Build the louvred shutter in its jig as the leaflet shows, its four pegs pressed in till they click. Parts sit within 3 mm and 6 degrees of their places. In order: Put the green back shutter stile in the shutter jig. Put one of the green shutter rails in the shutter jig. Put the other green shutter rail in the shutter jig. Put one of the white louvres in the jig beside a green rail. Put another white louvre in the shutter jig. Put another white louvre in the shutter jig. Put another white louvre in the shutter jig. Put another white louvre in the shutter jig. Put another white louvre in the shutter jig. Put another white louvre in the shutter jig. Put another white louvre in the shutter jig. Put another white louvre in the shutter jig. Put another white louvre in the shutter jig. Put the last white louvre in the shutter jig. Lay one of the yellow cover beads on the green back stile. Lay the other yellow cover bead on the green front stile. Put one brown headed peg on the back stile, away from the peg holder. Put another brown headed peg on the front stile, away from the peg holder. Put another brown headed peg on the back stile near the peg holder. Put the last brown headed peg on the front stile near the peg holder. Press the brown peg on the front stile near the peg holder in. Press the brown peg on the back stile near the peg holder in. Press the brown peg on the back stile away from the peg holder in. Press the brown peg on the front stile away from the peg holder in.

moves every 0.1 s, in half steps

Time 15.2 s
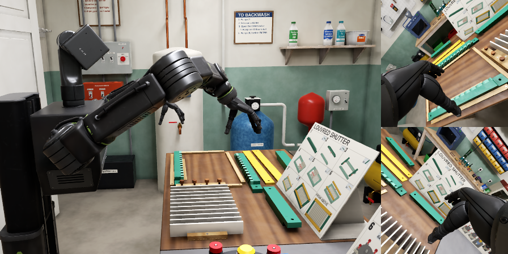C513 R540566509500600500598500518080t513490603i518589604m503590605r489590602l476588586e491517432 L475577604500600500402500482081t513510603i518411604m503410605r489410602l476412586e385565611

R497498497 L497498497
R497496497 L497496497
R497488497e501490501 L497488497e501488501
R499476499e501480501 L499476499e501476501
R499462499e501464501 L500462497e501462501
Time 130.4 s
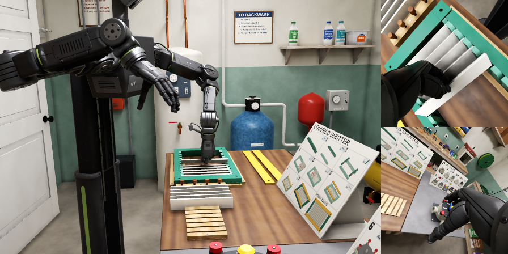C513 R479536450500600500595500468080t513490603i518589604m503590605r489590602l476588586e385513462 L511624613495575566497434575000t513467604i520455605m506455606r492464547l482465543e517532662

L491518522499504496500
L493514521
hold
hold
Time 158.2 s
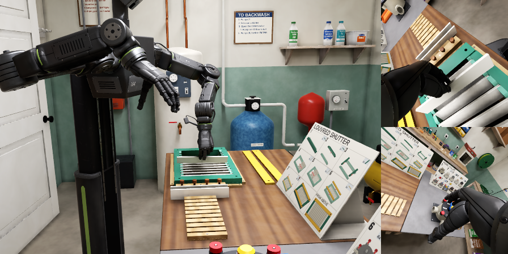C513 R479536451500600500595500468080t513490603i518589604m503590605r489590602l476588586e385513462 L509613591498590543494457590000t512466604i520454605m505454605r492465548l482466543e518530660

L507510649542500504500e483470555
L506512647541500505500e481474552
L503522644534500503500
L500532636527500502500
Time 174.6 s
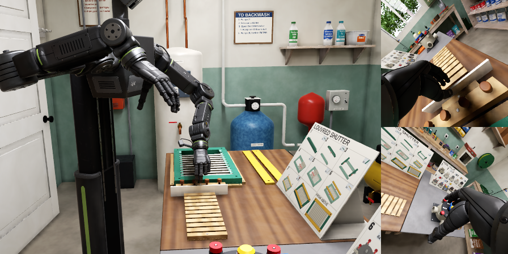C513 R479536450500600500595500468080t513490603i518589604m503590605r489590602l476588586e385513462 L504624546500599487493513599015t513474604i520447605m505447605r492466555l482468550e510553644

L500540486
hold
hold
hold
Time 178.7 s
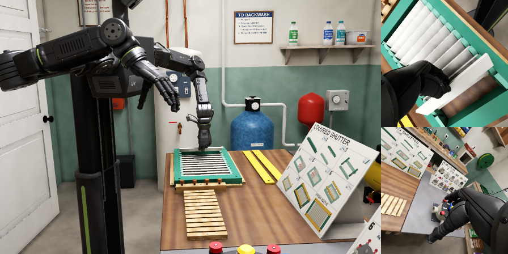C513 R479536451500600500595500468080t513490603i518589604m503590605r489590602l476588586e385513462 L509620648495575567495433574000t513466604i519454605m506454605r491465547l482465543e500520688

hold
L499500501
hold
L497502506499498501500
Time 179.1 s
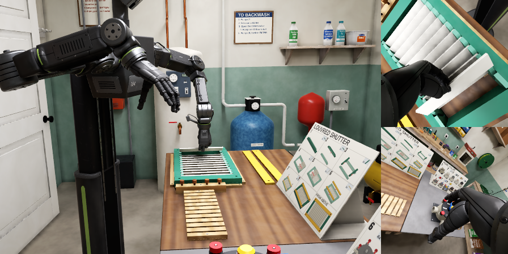C513 R479536451500600500595500468080t513490603i518589604m503590605r489590602l476588586e385513462 L509620648496574567495433574000t513466604i519454605m506454605r491465547l482465543e500520689

L495506515493496504500t505464476r500499500
L495510521490494504500
L497514523
L498514518494498503500
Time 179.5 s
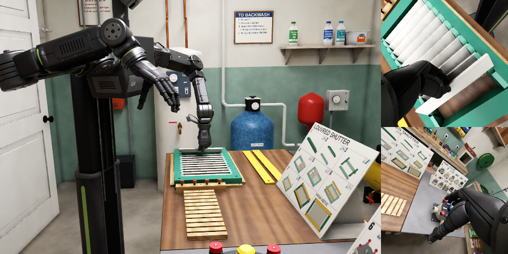C513 R479536451500600500595500468080t513490603i518589604m503590605r489590602l476588586e385513462 L508622651492577563494436577000t513466604i519454605m506454605r492464547l482465543e498520690

L500512514
L504508510500500503500
L508506509
L507504507500502500500
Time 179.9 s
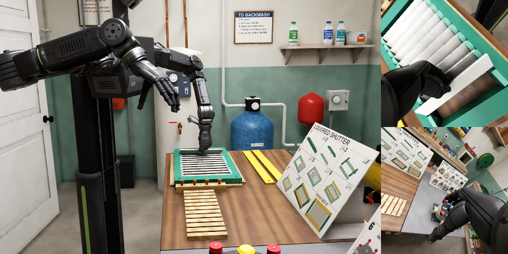C513 R479536451500600500595500468080t513490603i518589604m503590605r489590602l476588586e385513462 L509623652491577563495436577000t513466604i519454605m506454605r492464547l482465543e498520690

L504504507500502497500
L498506507500504494500
L496508507500502494500
L494512511500502494500
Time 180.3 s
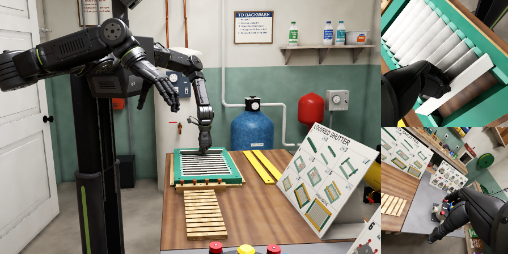C513 R479536451500600500595500468080t513490603i518589604m503590605r489590602l476588586e385513462 L509624653494577563495437577000t513466604i519454605m506454605r492464547l482465543e498520690

L493516521501504496500
L491516522
hold
L494504508
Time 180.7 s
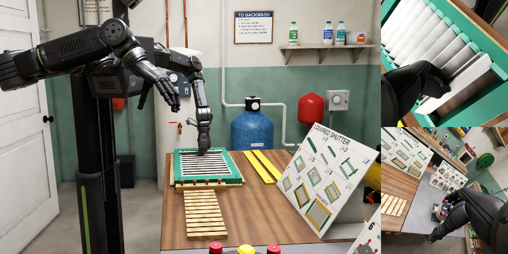C513 R479536451500600500595500468080t513490603i518589604m503590605r489590602l476588586e385513462 L509626656496577564495436577000t513466604i519454605m506454605r492464547l482465543e497521691

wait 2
L499500501
Lt504471484i497515492m498516491
Lt501489496i499505498m499506497
Lt500501500i500499500m500499500
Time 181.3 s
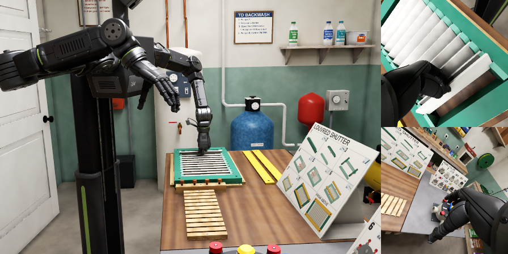C513 R479536451500600500595500468080t513490603i518589604m503590605r489590602l476588586e385513462 L508627656496577564495436577000t513467604i519454605m506454605r492464547l482465543e497521691

Lt500501500i500499500m500499500
Lt500501500i500498500m500498500
Lt500501500i500498500m500498500
Lt500505500i500495500m500495500r500501501l500501501
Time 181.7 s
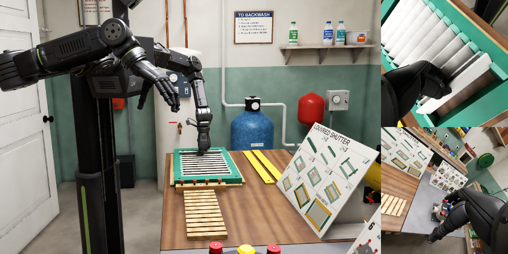C513 R479536451500600500595500468080t513490603i518589604m503590605r489590602l476588586e385513462 L508627656496577564495436577005t513469604i520451605m506451605r492464547l482465543e497521691

Lt500506500i500495500m500494500r500501504l500500502
Li500497500m500494500r500501503l500501503
Lt500502500m500494500r500501505l501502505
Lr500501504
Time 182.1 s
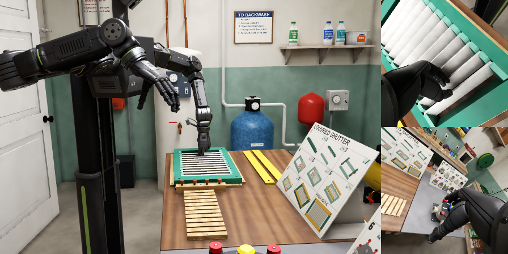C513 R479536451500600500595500468080t513490603i518589604m503590605r489590602l476588586e385513462 L508626656496577564495436577014t513475604i519448605m505448604r492465551l482466546e497521691

L499498504i501498501r500501504l500500502
L499494504m500496502l500500501
L499480504i501498501r500500502l500500501
L499464501
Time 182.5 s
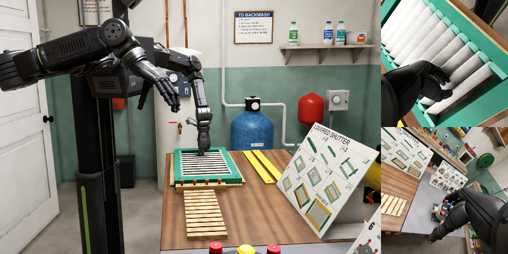C513 R479536451500600500595500468080t513490603i518589604m503590605r489590602l476588586e385513462 L508625657496577564495436577016t513475604i520447606m505445605r492466555l482467549e496520692

L497448497m500500501l500500501
L497444494i500501499m500502500
L497458494m500503499
L500476497
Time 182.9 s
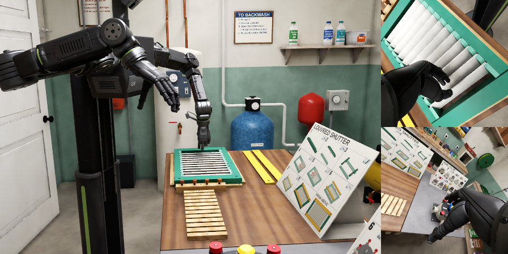C513 R479536451500600500595500468080t513490603i518589604m503590605r489590602l476588586e385513462 L508617656496577564495436577016t513475604i520447605m505445606r492466556l482467550e493516695

hold
hold
hold
hold
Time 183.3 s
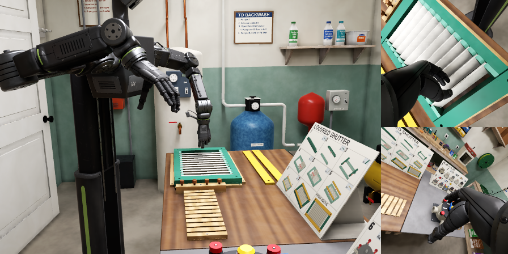C513 R479536451500600500595500468080t513490603i518589604m503590605r489590602l476588586e385513462 L509616656496577564495436577015t513475604i520447605m505447605r492466556l482467550e492516695

L510498499497494497500t500506500i500493500m500494500
L523500495494486494500t500512500i500488500m500488500
L545500489490474490500t500516500i500484500m500484500
L558500485488466487500
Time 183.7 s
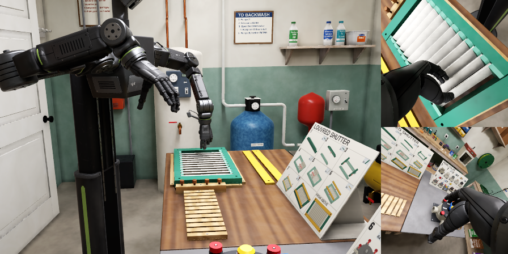C513 R479536451500600500595500468080t513490603i518589604m503590605r489590602l476588586e385513462 L510616655495578562491437577030t513482604i520439605m505439605r492466556l482467550e493516695

L570500483486460483500
L572500483486458483500
L574500482486456483500e519500488
L574500482486456483500e520500486
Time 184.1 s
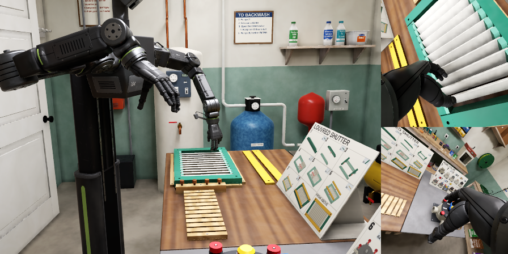C513 R479536451500600500595500468080t513490603i518589604m503590605r489590602l476588586e385513462 L523617652488584553466446577049t513491604i520430605m505430605r492466556l482467550e495516693

L575500483485456481500
L575500483485458481500
L575500483485458481500
L574500482485458481500
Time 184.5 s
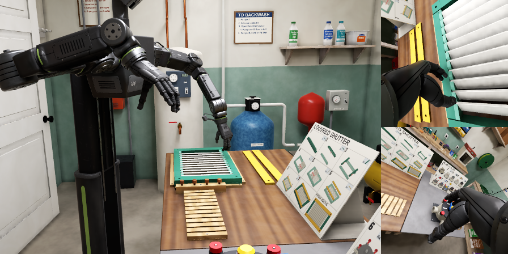C513 R479536451500600500595500468080t513490603i518589604m503590605r489590602l476588586e385513462 L535617648484589543443456569049t513491604i520430605m505430605r492466556l482467550e498517691

L574500482485456481500
L572500483486456483500
L572500483485456484500
L572498483485456481500
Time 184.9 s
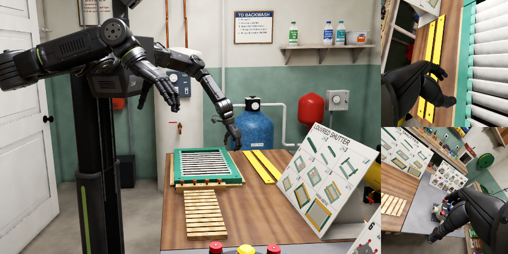C513 R479536451500600500595500468080t513490603i518589604m503590605r489590602l476588586e385513462 L548617645483594531424468556049t513491604i520430605m505430605r492466556l482467550e501520688

L572500483485456481500
L572500483485458481500
L572500480486458483500e526518469
L571500481486458483500
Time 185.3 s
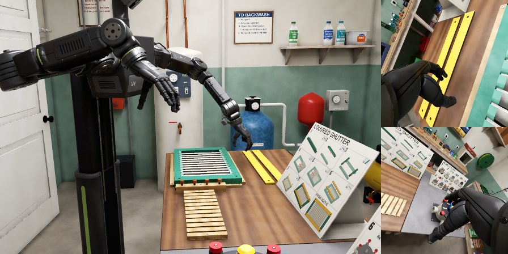C513 R479536451500600500595500468080t513490603i518589604m503590605r489590602l476588586e385513462 L560618641486597519410480537049t513491604i520430605m505430605r492466556l482467550e504523684

L571500481486456483500
L571500481485456481500
L571500481485456481500
L572502483485458481500
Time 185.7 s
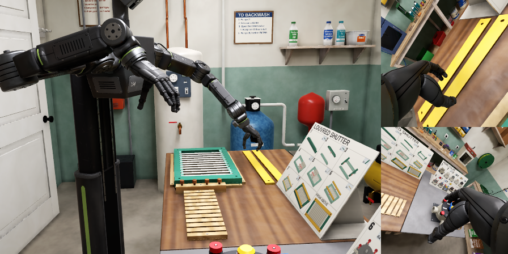C513 R479536451500600500595500468080t513490603i518589604m503590605r489590602l476588586e385513462 L572618638492599509402491515049t513491604i520430605m505430605r492466556l482467550e508527679

L577512482488460484500
L578522480489464486500
L570530480493474490500
L555534485496486493500
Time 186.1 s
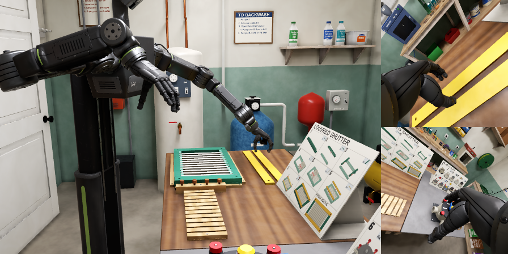C513 R479536451500600500595500468080t513490603i518589604m503590605r489590602l476588586e385513462 L585621634498600501400499495049t513491604i520430605m505430605r492466556l482467550e512534670

L534526489
hold
hold
hold
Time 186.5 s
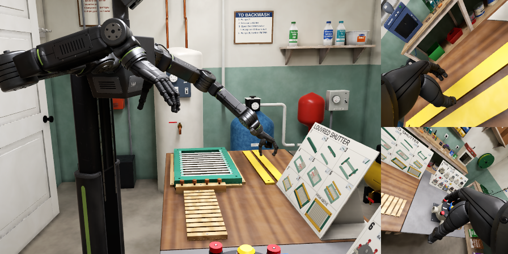C513 R479536451500600500595500468080t513490603i518589604m503590605r489590602l476588586e385513462 L589624633500600500400500493049t513491604i520430605m505430605r492466556l482467550e513537664

hold
hold
L500516503
L500534506
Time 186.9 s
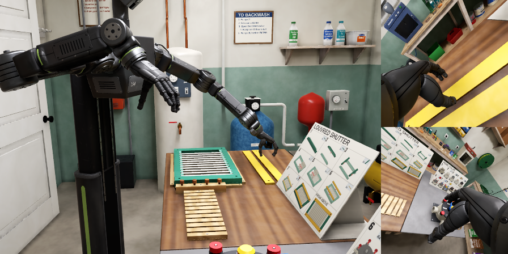C513 R479536451500600500595500468080t513490603i518589604m503590605r489590602l476588586e385513462 L589625633500600500400500493049t513491604i520430605m505430605r492466556l482467550e513537664

L500550506
L499556504
L500550503
L499540501
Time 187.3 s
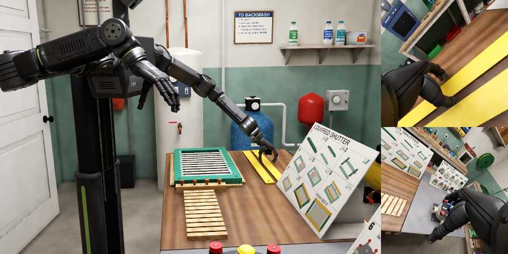C513 R479536451500600500595500468080t513490603i518589604m503590605r489590602l476588586e385513462 L590634633500600500400500493049t513491604i520430605m505430605r492466556l482467550e513542658

L499522501e503512472
Le505504485
hold
hold
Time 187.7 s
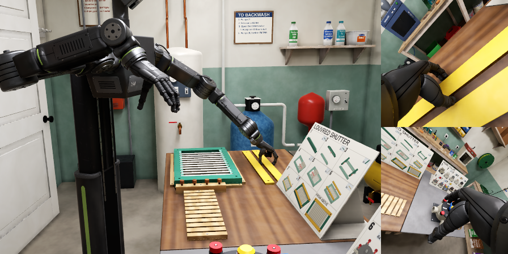C513 R479536451500600500595500468080t513490603i518589604m503590605r489590602l476588586e385513462 L590636633500600500400500493049t513491604i520430605m505430605r492466556l482467550e513544655

hold
Lt500496500i500503500m500502500
Lt500494500i500505500m500508500
Li500505500m500505500
Lt500496500i500505500m500505500
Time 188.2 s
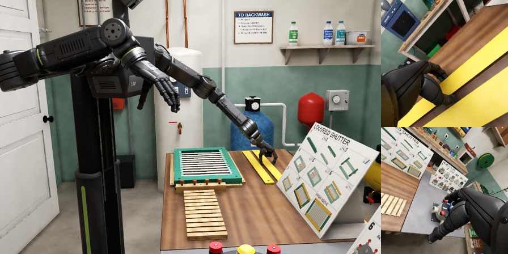C513 R479536451500600500595500468080t513490603i518589604m503590605r489590602l476588586e385513462 L590636633500600500400500493039t513487604i520435605m505435605r492466556l482467550e513544655

Lt500496500i500505500m500504500
Lt500497500i499501500m500501500
Lt500493499i499502500m500502499r500500498l501500499
Lt501489498i499503499m500503499l501500498
Lr500500497
L499486501t501490498i500506499m500506499l500500498
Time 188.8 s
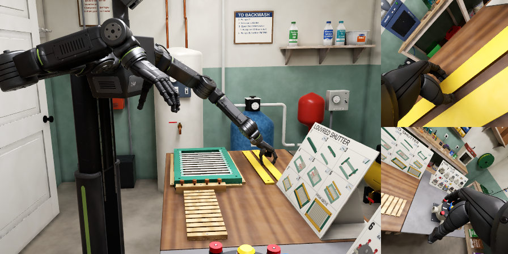C513 R479536451500600500595500468080t513490603i518589604m503590605r489590602l476588586e385513462 L590636633500600500400500493036t513484604i520436605m505436605r492466553l482467548e513544655

L499470501r500500498l500500498
L499444501r500500498
L494424500r500500498l500500498
L476410498
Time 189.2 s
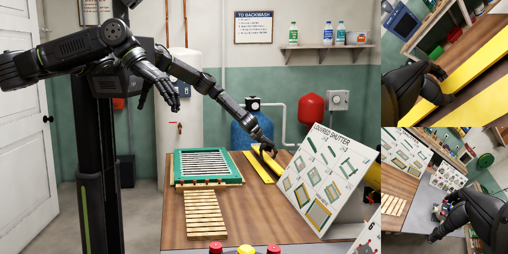C513 R479536451500600500595500468080t513490603i518589604m503590605r489590602l476588586e385513462 L589628633500600500400500493036t513485604i520437605m506437605r492466551l482467546e513540660

L453410495r500500498l500499498
L420432491e475454580
L391462488r500500498l500499498e465468573
L373486486e461482563
